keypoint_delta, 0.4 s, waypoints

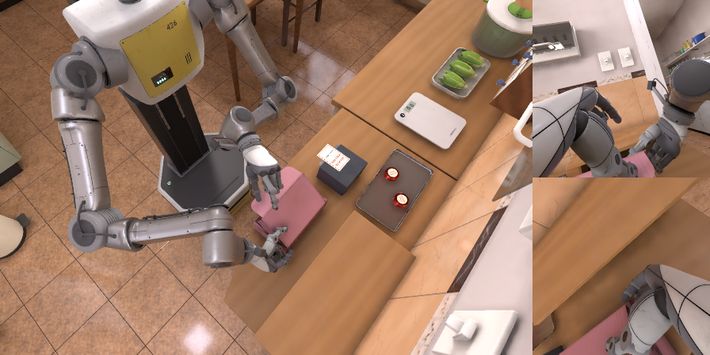R 54 817 182, 65 41 64, 18 73 -66, 41, tips 12 12 134, 16 91 135, 7 47 80, -11 43 71. L -8 717 269, 14 65 -75, -56 68 48, 46, tips 12 -8 134, 16 -94 135, 7 -47 80, -11 -44 71. Base. Camera 896, -1 90 43, 100 1 0

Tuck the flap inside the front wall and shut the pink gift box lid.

R499500500500496504502503498t500500500i499501500m500500500r500500499 L501531500509496492509483492t500500500i500500500m500500499r500500499 B500499500
